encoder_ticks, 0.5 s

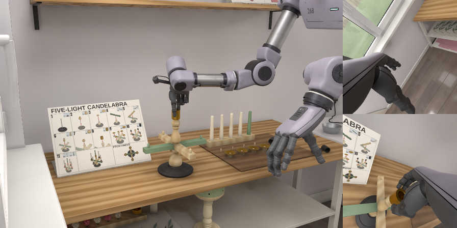R joints 21 -5 71 -41 -103 103, 483 -335 266, -1 0 -100, -28 -96 0, 42, tips 15 18 124, 23 75 125, 5 75 125, -11 40 66, -27 37 59. L joints -22 10 132 0 -82 0, 318 326 304, -15 17 -97, -99 4 16, 96, tips 15 12 123, 26 -105 124, 5 -106 125, -16 -106 122, -40 -102 103. Torso joints 790. Base. Camera 735 995 618, -17 -95 -26, -98 17 0
2285,1989,2859,1587,878,3220,42,15,18,124,23,75,125,5,75,125,-11,40,66,-27,37,59,1797,2162,3552,2050,1115,2049,96,15,12,123,26,-105,124,5,-106,125,-16,-106,122,-40,-102,103,790,0,0,2048

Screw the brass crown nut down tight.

2088,2037,3144,1746,1217,2562,43,15,18,124,23,76,125,5,75,125,-11,40,66,-27,37,60,1797,2162,3552,2050,1115,2049,96,15,12,123,26,-105,124,5,-106,125,-16,-106,122,-40,-102,103,790,0,0,2048
